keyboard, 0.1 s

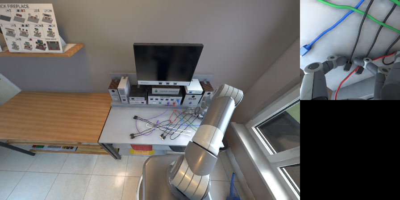R 502 917 589, 2 100 6, -81 -2 59, 19, tips 0 -22 158, 30 125 156, 0 20 160, -30 125 157. Base. Camera 921, 0 74 68, 100 0 0

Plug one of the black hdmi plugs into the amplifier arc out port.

> x8 thumb 0 1 0 middle 0 -2 0
